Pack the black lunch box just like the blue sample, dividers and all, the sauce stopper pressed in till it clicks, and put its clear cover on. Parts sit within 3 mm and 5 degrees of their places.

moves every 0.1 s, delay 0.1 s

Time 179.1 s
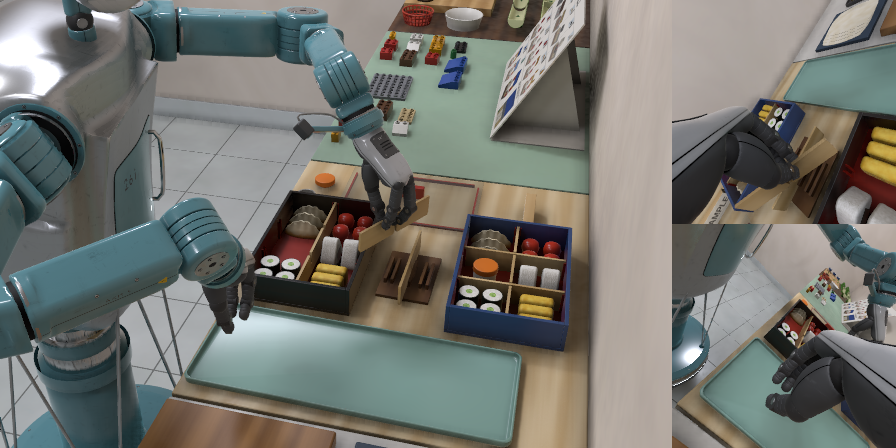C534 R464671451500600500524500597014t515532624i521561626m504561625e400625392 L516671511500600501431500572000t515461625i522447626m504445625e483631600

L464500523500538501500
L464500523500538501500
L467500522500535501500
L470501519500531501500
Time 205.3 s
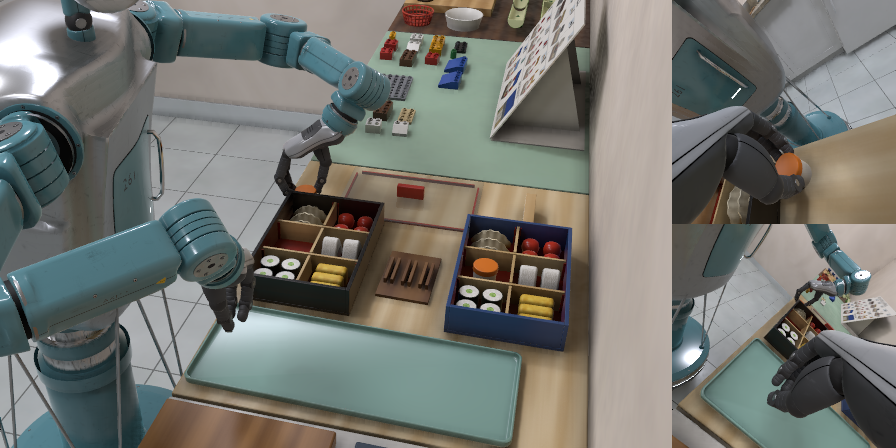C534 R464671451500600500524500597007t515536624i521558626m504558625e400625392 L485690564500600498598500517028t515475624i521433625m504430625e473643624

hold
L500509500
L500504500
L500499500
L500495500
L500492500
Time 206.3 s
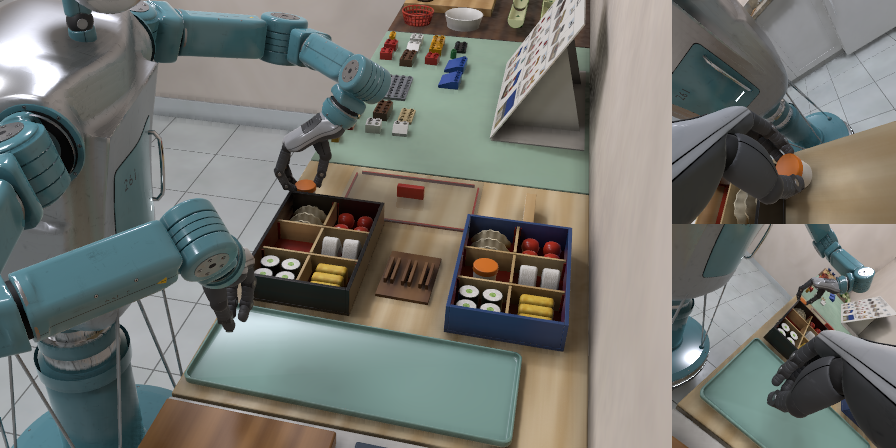C534 R464671451500600500524500597007t515536624i521558626m504558625e400625392 L485686564500600498598500517029t515475624i522433625m504430625e473642624

L500492500t502481495i499513497m500507498
L500483499t502485496i499510497m500505498
L500473495500498500500t502487497i499508498m500504499e505486497
L499468487500496500500t502489498i499507498m501503499e507483494
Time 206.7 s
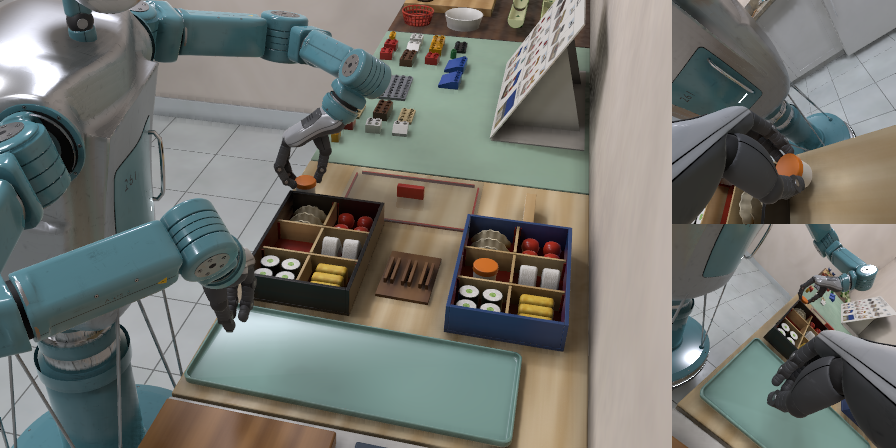C534 R464671451500600500524500597007t515536624i521558626m504558625e400625392 L485683564500600498598500518029t515475624i522432626m503430625e474641624

L497474472500490500500t501491498i499506498
L495485457499484501500t501492498m501503499
L493494446499480501500i500505499m500502499
L493498441499479500500e511500473
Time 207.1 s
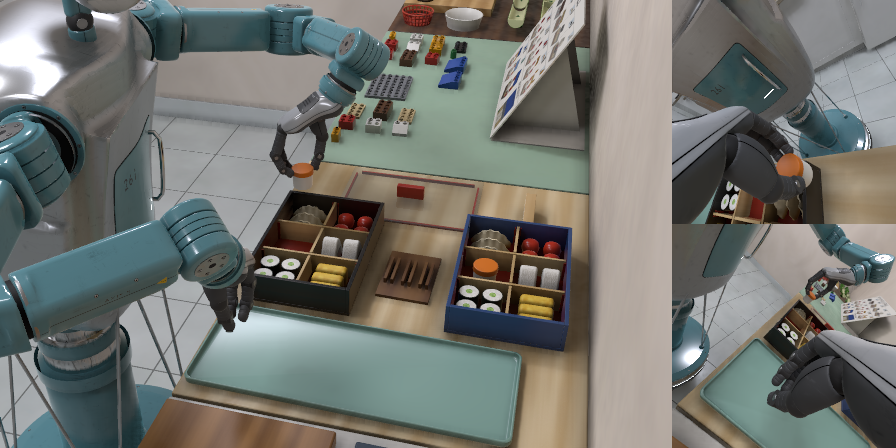C534 R464671451500600500524500597007t515536624i521558626m504558625e400625392 L483672552500600498595501531031t515476624i521432625m504430625e477636619

L493500444499480500500
L495502452499482500500
L496510465499487500500
L497518478499491500500
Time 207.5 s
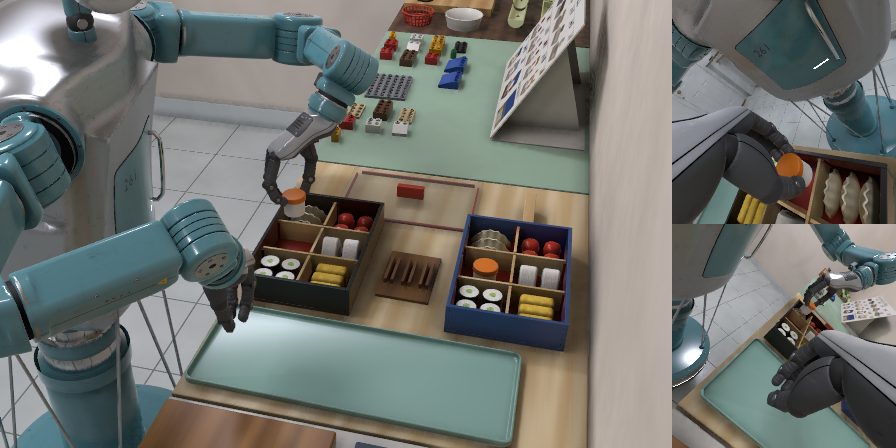C534 R464671451500600500524500597007t515536624i521558626m504558625e400625392 L480672529500600498582501557031t515476624i522431626m504429625e481636607

L499518489
L500512496
L500506499
L500503501
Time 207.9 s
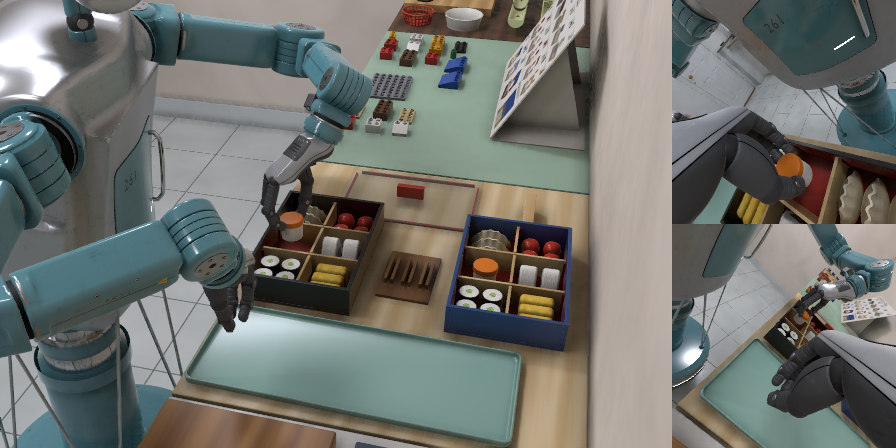C534 R464671451500600500524500597007t515536624i521558626m504558625e400625392 L480678523500600497577502564031t515476624i522431626m504429625e481640604

L500501501
hold
hold
L501505500501499500500t500493499
L501511500502499501500
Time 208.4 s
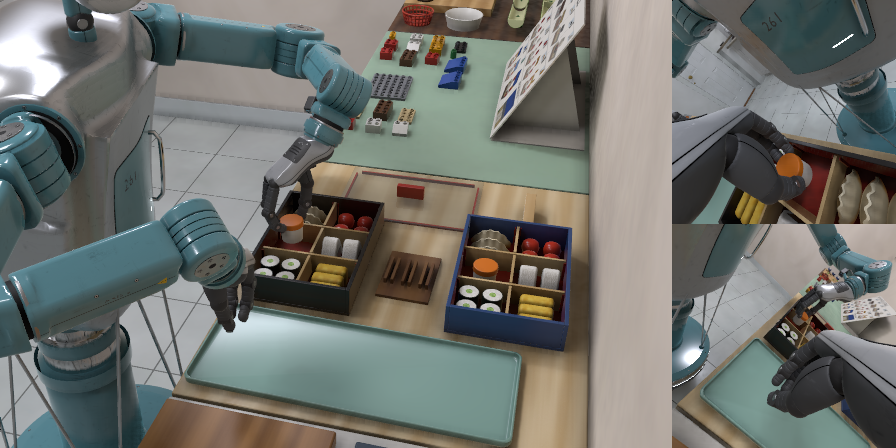C534 R464671451500600500524500597007t515536624i521558626m504558625e400625392 L480679523501600497577502563031t515476624i522431626m504429625e481640604

L501516500502500501500
L500516500e499504498
L500512500
L500508500t500494499i499504499
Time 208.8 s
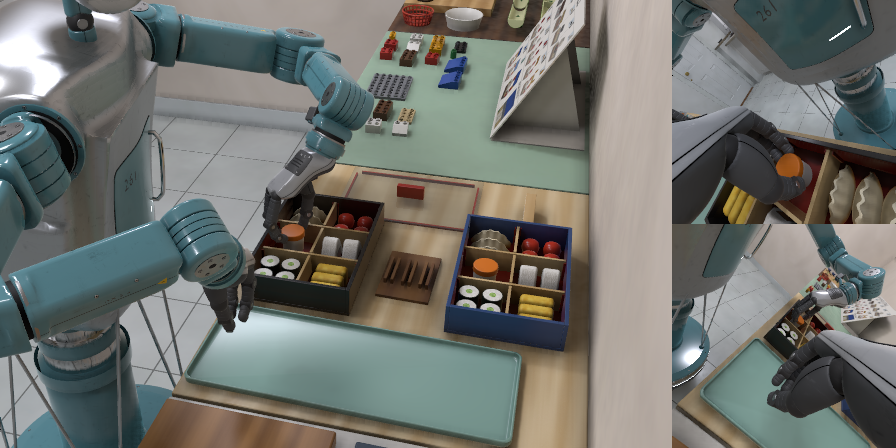C534 R464671451500600500524500597007t515536624i521558626m504558625e400625392 L480685523500600499577501564031t515476624i522432626m504429625e481643603

L501505500t500498500i500501500m500501500
Lt500501500i500499500m500499500
Lt500501500i500498500m500498500
Lt500502500i500498500m500498500
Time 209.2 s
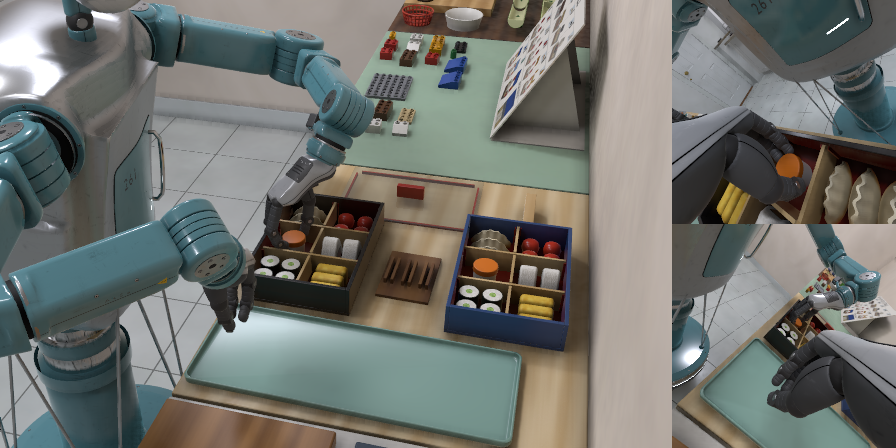C534 R464671451500600500524500597007t515536624i521558626m504558625e400625392 L480687523500600499577501564032t514477625i522431626m504429625e481643603

Lt500502500i500497500m500497500
Lt500504500i500496500m500495500
Li500497500m500495500
Lm500496500
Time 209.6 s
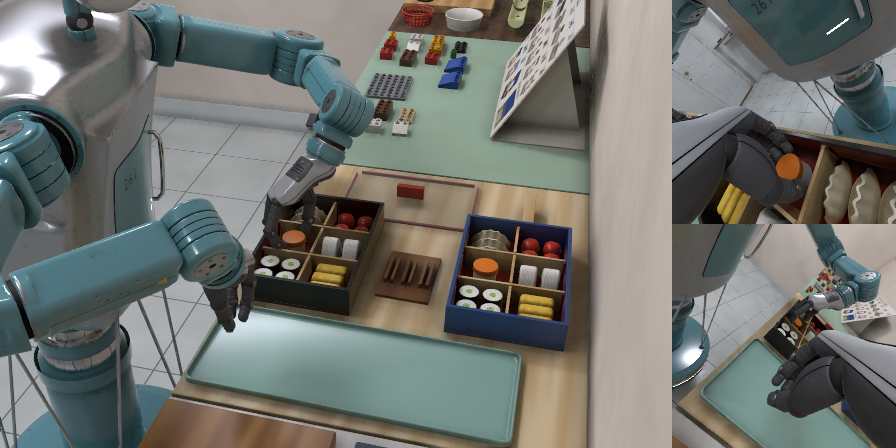C534 R464671451500600500524500597007t515536624i521558626m504558625e400625392 L480687523500600499577501564039t514480625i522427626m504425625e481643603

Lm500497500
L499500500
L499497500
L500493500
L500488500i500498500m500501500
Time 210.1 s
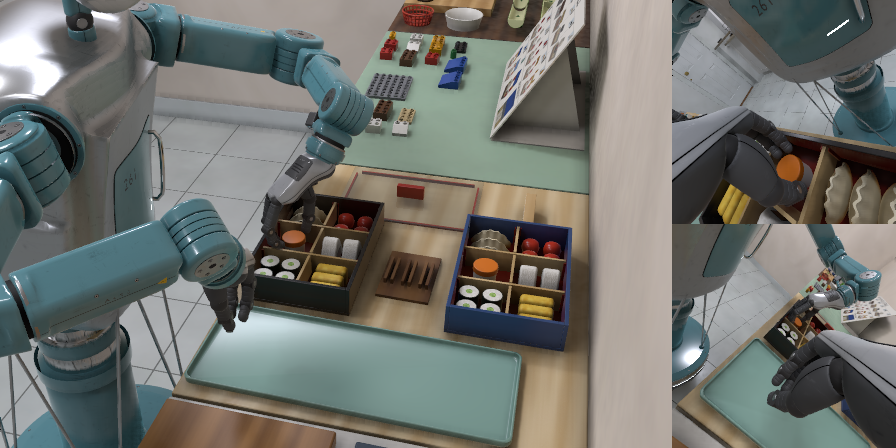C534 R464671451500600500524500597007t515536624i521558626m504558625e400625392 L480686523500600499577501564043t514482625i522426626m504422625e481643603

L500486500t501500500i500499500m500503500
L500489500
L500492500
hold
